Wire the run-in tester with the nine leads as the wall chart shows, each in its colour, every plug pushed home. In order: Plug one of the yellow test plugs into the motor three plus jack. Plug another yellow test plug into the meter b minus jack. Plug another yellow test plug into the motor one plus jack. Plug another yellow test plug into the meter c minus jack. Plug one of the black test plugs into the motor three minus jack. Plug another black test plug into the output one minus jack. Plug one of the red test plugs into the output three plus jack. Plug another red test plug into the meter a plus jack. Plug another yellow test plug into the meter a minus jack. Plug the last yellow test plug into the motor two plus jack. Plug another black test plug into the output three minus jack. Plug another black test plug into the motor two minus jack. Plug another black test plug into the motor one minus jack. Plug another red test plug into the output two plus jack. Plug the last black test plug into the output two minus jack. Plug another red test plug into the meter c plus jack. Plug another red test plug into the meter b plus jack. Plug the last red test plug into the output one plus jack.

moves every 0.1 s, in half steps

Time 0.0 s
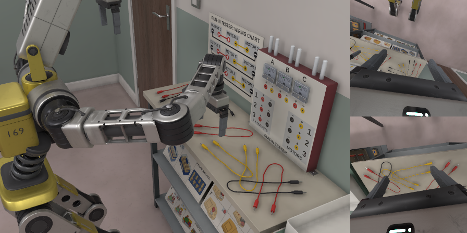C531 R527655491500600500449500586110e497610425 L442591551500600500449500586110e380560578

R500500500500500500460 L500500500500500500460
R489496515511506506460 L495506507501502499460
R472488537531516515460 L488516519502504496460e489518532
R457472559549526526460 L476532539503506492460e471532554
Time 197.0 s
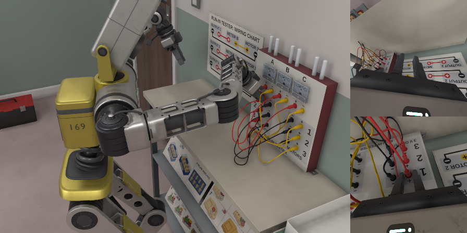C531 R579659543560575527458500591023e531617457 L507642595546588491518501598024e427638616

R483494491
R472486488500500503500
R461480481e504478475
R449472477e503468470
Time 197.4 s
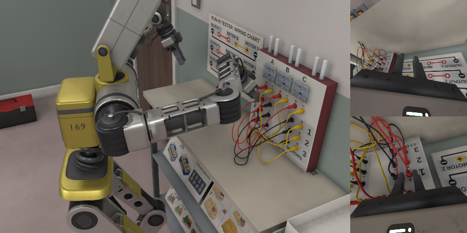C531 R574656540559576527458500591023e531614453 L507642595546588491518501598024e427638616

R442466472
R445450470499498501500
R453438461499496501500
R474446442500492503500
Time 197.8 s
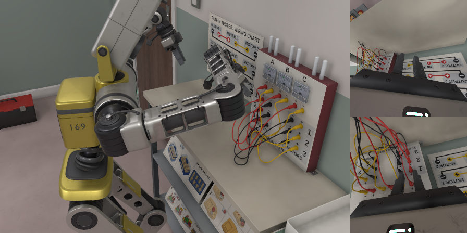C531 R562645533558577528457500590023e532607445 L507642595546588491518501598024e427638616

R495466421498488504500
R511484403497484506500
R520498392495482507500e490510384
R523502386495480507500e481516382
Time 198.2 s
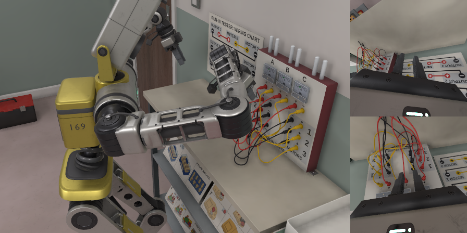C531 R563641512552579532447500585023e531607423 L507642595546588491518501598024e427638616

R523502386495480507500e472520387
R523504386495480507500e464522397
R524504388495482507500e458522405
R524502388494482505500e455520416
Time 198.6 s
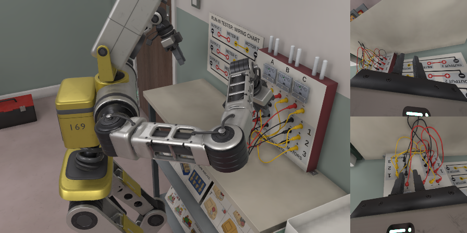C531 R569641487543582537435499576023e524611399 L507642595546588491518501598024e427638616

R524502388496480504500
R521502388496480504500
R523502386494482505500
R524502388493480504500
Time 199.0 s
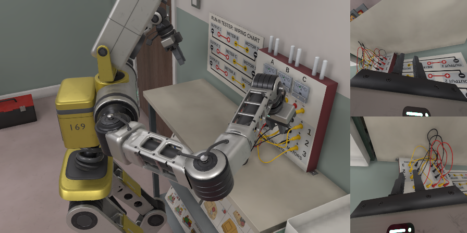C531 R574642462534585540425499566023e514616385 L507642595546588491518501598024e427638616

R524504391493480504500
R521504393494482505500e475504476
R519502400496482504500e477496481
R516500426496486501500e489496491
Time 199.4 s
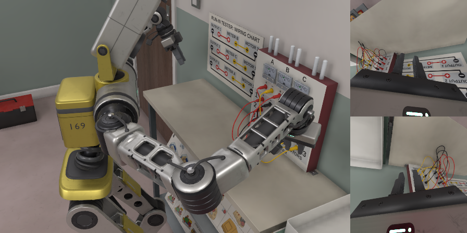C531 R579642438525588541416499554023e508617379 L507642595546588491518501598024e427638616

R512500454496492501500
R505500479
R502502493
hold
